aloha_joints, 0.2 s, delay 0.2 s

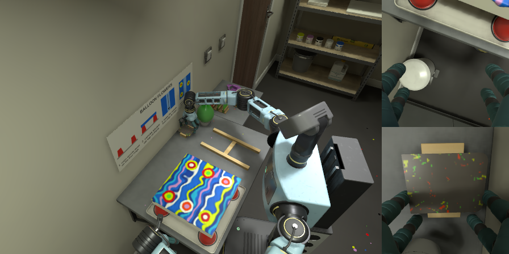R joints 73 60 -78 65 -96 83 -151, 534 -457 25, 1 2 -100, 92 -40 0, 84, tips 19 -49 131, 19 52 131, -19 38 131, -19 -40 132. L joints 85 64 -77 93 -77 90 -151, 497 288 151, 0 -29 -96, -100 0 0, 100, tips 19 58 131, 19 -58 131, -19 -58 131, -19 58 131. Torso joints 639. Base. Camera 320 574 1095, 14 -69 -71, -98 -19 -1
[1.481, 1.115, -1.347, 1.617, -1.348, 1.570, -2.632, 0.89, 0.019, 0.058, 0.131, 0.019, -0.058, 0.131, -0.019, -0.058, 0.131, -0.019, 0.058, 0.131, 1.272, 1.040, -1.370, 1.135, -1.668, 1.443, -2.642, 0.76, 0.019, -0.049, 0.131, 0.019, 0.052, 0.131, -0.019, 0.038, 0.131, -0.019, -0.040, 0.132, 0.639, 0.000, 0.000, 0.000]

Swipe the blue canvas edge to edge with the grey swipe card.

[1.481, 1.116, -1.347, 1.618, -1.348, 1.570, -2.632, 0.89, 0.019, 0.058, 0.131, 0.019, -0.057, 0.131, -0.019, -0.058, 0.131, -0.019, 0.058, 0.131, 1.339, 1.113, -1.342, 1.290, -1.661, 1.557, -2.536, 0.62, 0.019, -0.043, 0.131, 0.019, 0.041, 0.132, -0.019, 0.036, 0.131, -0.019, -0.038, 0.132, 0.639, 0.000, 0.000, 0.000]
